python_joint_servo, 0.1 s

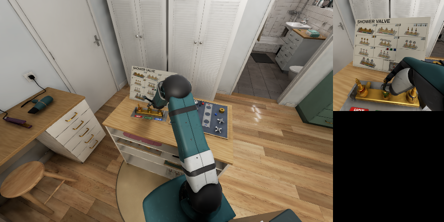R joints 2 44 100 -13 58, 718 8 107, 43 49 -76, 70 -71 -7, 0, tips 15 36 124, 16 54 126, 6 44 68. Torso joints 659. Base. Head -21 46. Camera -10 144 774, 66 -25 -71, -37 -93 -1
arm.servo_j([0.043, 0.773, 1.751, -0.235, 1.013])
arm.gripper.move(0.000)
arm.move_thumb(0.015, 0.036, 0.124)
arm.move_index(0.016, 0.054, 0.126)
arm.move_middle(0.006, 0.044, 0.068)
torso.move(0.659)
base.move(0.000, 0.000, 0.000)
head.move(-0.374, 0.805)

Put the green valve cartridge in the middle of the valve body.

arm.servo_j([0.042, 0.773, 1.746, -0.223, 1.005])
arm.gripper.move(0.001)
arm.move_thumb(0.015, 0.033, 0.124)
arm.move_index(0.016, 0.057, 0.126)
